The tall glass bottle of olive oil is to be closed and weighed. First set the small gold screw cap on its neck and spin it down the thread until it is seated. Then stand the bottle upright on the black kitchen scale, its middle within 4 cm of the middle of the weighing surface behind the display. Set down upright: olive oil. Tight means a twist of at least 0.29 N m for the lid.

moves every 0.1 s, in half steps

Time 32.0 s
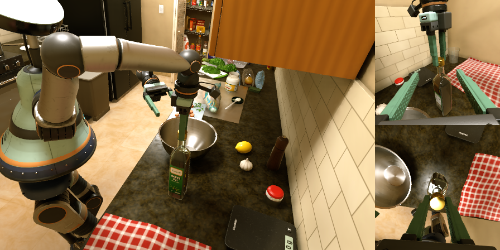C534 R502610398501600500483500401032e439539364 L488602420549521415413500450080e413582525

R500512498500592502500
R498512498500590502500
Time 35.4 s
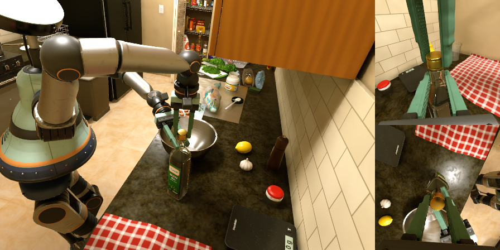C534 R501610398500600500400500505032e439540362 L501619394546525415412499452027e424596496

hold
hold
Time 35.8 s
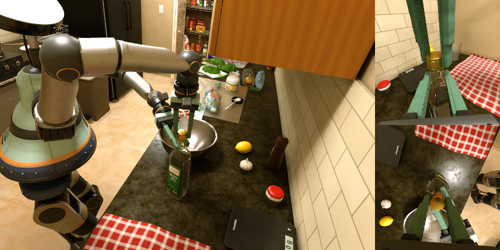C534 R501610398501600500400501506032e439540362 L501619394546525415412500452027e424596496

R500512498500510502500e506508487
R500512498500512502500e506508491
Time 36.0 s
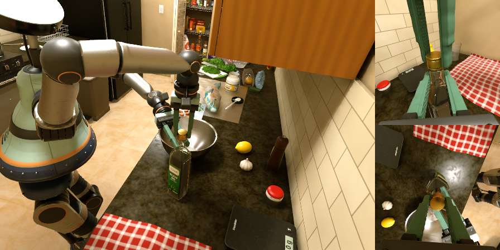C534 R501610398500600500401500510032e440541361 L501619394546525415412500452027e424596496

R500512498500510500500e503506494
R498512498500506502500e503504494
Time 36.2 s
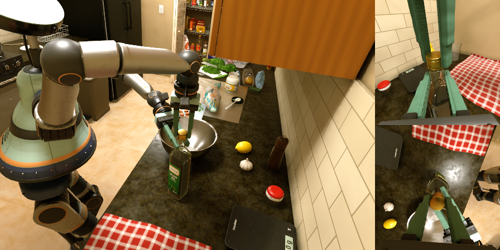C534 R501610398501600500401501513032e440541361 L501619394546525415412500452027e424596496

R498512498500506502500e503504494
hold
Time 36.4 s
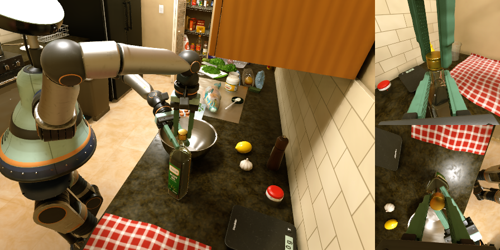C534 R501610398501600500401501515032e440542360 L501619394546525415412500452027e424596496

R498512498500504502500
R498512498500506502500
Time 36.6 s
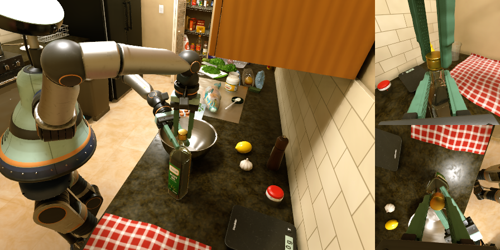C534 R501610398501600500401501516032e440542360 L501619394546525415412500452027e424596496

R498512498500506502500
R498512498500506502500e505506493
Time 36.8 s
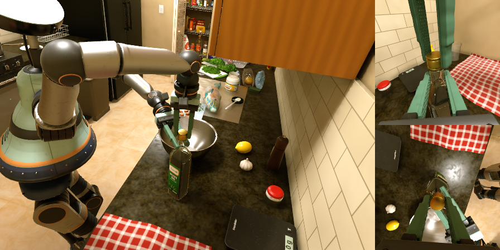C534 R501610398501600500402501518032e440542360 L501619394546525415412500452027e424596496

hold
R498512498500504502500
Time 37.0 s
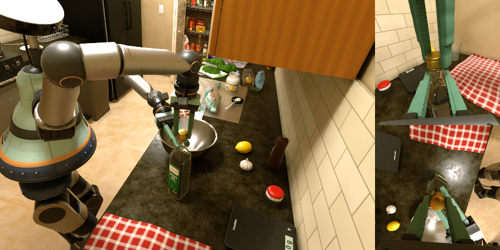C534 R501610398501600500402501519032e441542359 L501619394546525415412500452027e424596496

R498512498500506502500
R498512498500506502500e503506494
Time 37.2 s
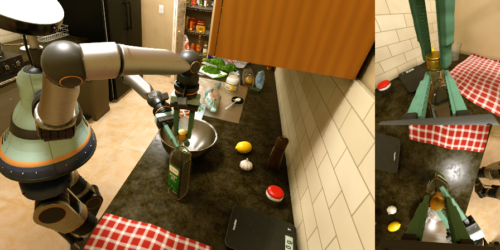C534 R501610398501600500402501520032e440542360 L501619394546525415412500452027e424596496

R498512498500508502500e506508491
R498512498500512502500e506508491
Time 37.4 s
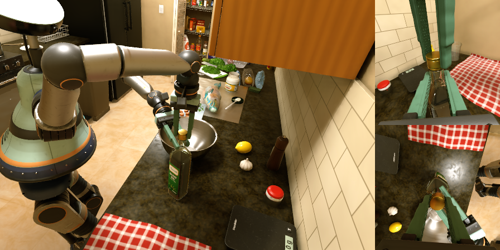C534 R501610398501600500403501522032e441543359 L501619394546525415412499452026e424596496

R498512498500512502500e505508493
R498512498500512502500e505508493
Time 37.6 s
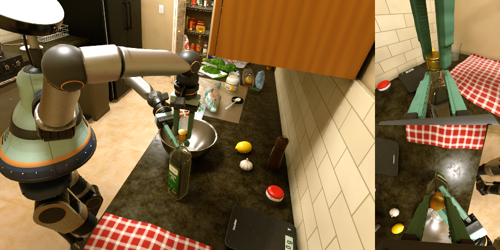C534 R501610398501600500404501526032e441543358 L501619394546525415412500452026e424596496

R498512498500514502500e508508491
R498512498500514502500e508508491
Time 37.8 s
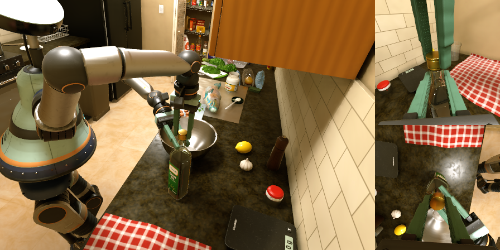C534 R501610398501600500405501532032e442544357 L501619394546525415412500452026e424596496

R502500500500500500500e500500500 L502500500500500500500
hold
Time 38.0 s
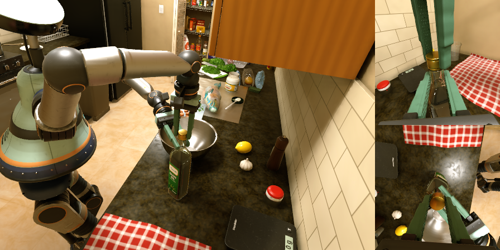C534 R502610398500600500405500532032e442544357 L501619394546525415412499452026e424596496

hold
hold
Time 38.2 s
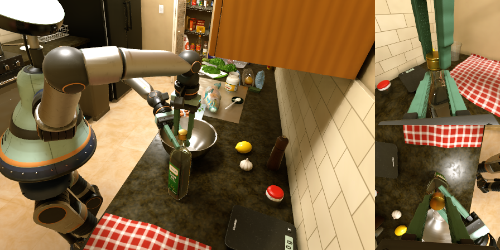C534 R502610398500600500405500532032e442544357 L501619394546525415412499452026e424596496

hold
R500502500
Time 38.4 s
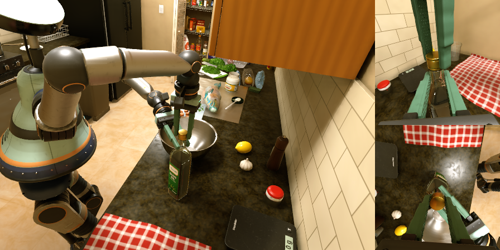C534 R502610398500600500405500531032e442544357 L501619394546525415412499452026e424596496

R500504500500500500500
R500506500500502500500e505508493
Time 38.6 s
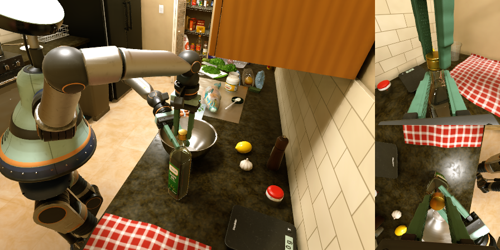C534 R501610398501600500405501532032e442544357 L501619394546525415412499452026e424596496

R500506500500506500500e506512489
R502508500500508500500e506510489
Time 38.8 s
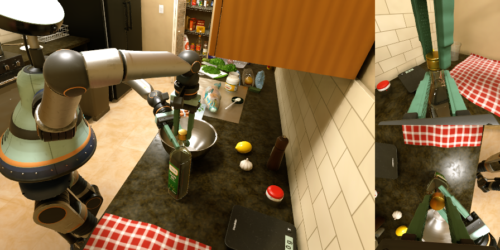C534 R501610398501600500406501534032e442545356 L501619394545525414412499453026e424596496

R502508500500510500500e506510491
R502508500500512500500e505508493
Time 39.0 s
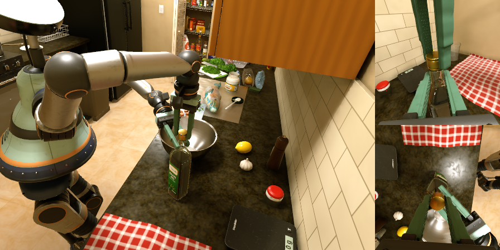C534 R501610398501600500407501536032e443546355 L501619394545525414412499453026e424597496

Re503506494
hold
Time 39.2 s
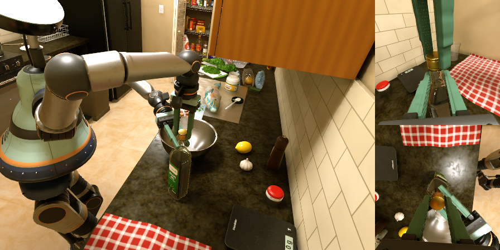C534 R501610398501600500407501537032e443546355 L501619394545525414411499453026e424597496

hold
R502500500500498500500
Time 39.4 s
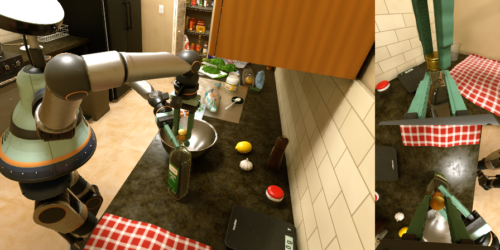C534 R501610398501600500407501537032e443547355 L501619394545525414412499453026e424597496

hold
hold
